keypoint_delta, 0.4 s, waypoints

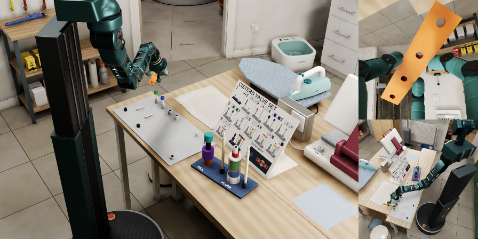R -144 1234 2188, -16 73 67, -88 -41 23, 35, tips 0 -32 153, 20 11 150, -20 12 150. Base. Camera 1431, -1 58 81, 100 1 0

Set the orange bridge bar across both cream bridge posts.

R540473507511462536554457543t500516495i489494495m510494495 B500500500
